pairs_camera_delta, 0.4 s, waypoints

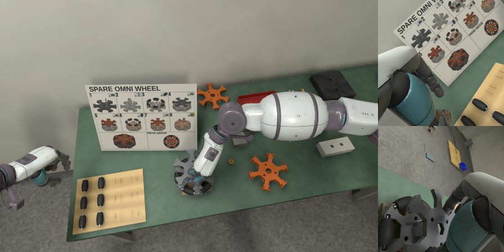R 21 152 825, -38 33 86, -37 80 -47, 46, tips 22 13 153, 22 104 155, 9 55 79. L -416 154 737, 3 50 87, -32 83 -46, 14, tips 22 -34 153, 23 -82 155, 9 -54 93. Base. Camera 1687, -3 -51 -86

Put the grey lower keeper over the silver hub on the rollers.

R: position x=+0 y=+3 z=+5 rotation rx=+0.0 ry=-0.4 rz=-0.5 grip=-15 thumb thumb_x=+1 thumb_y=+17 thumb_z=-1 index index_x=+1 index_y=-16 index_z=-1 middle middle_x=+0 middle_y=+0 middle_z=+0 | L: position x=+0 y=+0 z=+0 grip=+1 thumb thumb_x=+0 thumb_y=+0 thumb_z=+0 index index_x=+0 index_y=+0 index_z=+0 middle middle_x=+0 middle_y=+0 middle_z=+0 | base forward=+0 left=+0 turn_left=+0.0
